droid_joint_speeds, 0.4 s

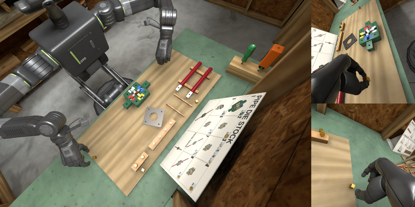R joints 135 68 -121 118 -116 80 -96, 504 -366 87, 0 0 -100, 83 -56 0, 22, tips 15 22 125, 15 73 126, 6 44 74, -10 41 66, -22 39 60. L joints 92 67 -67 114 104 -75 -22, 445 235 90, -3 9 -100, -37 92 10, 0, tips 15 -36 124, 16 -58 125, 7 -44 65, -10 -41 57, -21 -40 52. Torso joints 166. Base. Camera 819 -163 742, -33 25 -91, 76 64 -10

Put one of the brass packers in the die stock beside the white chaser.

[0.00, 0.00, 0.00, 0.00, 0.00, 0.00, 0.00, 0.78, 0.000, 0.000, 0.000, 0.000, 0.000, 0.000, 0.000, 0.000, 0.000, 0.000, 0.000, 0.000, 0.000, 0.000, 0.000, 0.20, -0.79, -0.17, 0.08, -0.18, -0.18, 0.46, 1.00, 0.000, 0.000, 0.000, 0.000, 0.000, 0.000, 0.000, -0.003, -0.002, -0.002, -0.001, 0.000, -0.001, -0.002, -0.002, 0.000, 0.000, 0.000, 0.000]
